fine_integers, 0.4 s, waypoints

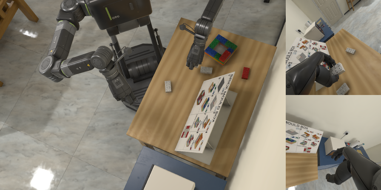R 509 -80 448, 0 0 -100, 97 26 0, 54, tips 15 12 124, 23 81 125, 6 81 125, -10 40 66, -22 39 59. L 334 265 155, 0 0 -100, -76 65 0, 25, tips 14 -26 124, 23 -67 125, 6 -66 125, -10 -43 56, -22 -42 51. Base. Camera 1061 42 1801, -36 -4 -93, 27 95 -15
50942,-7968,44757,19118,24894,-49,5436,1485,1197,12429,2348,8133,12509,582,8133,12530,-983,4019,6601,-2163,3935,5937,33382,26466,15544,-13120,28533,-44,2538,1440,-2621,12386,2309,-6675,12503,595,-6644,12511,-1034,-4261,5587,-2208,-4195,5057,0,0,0

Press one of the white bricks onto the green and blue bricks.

50976,-8008,44738,19138,24920,41,5412,1529,1180,12419,2354,8150,12510,606,8101,12503,-987,4021,6583,-2168,3952,5931,31534,29980,14797,-13169,28541,21,1106,1693,-5927,11084,2127,-5001,11973,529,-4863,11763,-1065,-4240,5577,-2151,-4148,5082,-1,21,-4
